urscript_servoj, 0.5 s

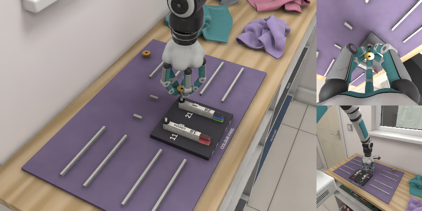R joints 5 42 110 0 28 -166, 550 -42 85, 0 0 -100, -94 34 0, 20, tips 0 -17 146, 17 -6 146, 11 15 146, -10 16 146, -17 -6 146. Torso joints 753. Base. Camera 301 686 713, 30 -68 -67, -92 -40 1
servoj([0.0890, 0.7355, 1.9172, 0.0074, 0.4857, -2.8927])
rq_move(222)
set_thumb([0.000, -0.017, 0.146])
set_index([0.017, -0.006, 0.146])
set_middle([0.011, 0.015, 0.146])
set_ring([-0.010, 0.016, 0.146])
set_little([-0.017, -0.006, 0.146])
set_torso([0.753])
set_base([0.000, 0.000, 0.0000])

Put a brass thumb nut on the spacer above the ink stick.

servoj([0.0894, 0.7419, 1.9178, 0.0086, 0.4821, -2.8940])
rq_move(246)
set_thumb([0.000, -0.002, 0.137])
set_index([-0.002, 0.003, 0.134])
set_middle([0.000, -0.005, 0.133])
set_ring([0.001, -0.003, 0.133])
set_little([0.002, 0.002, 0.133])
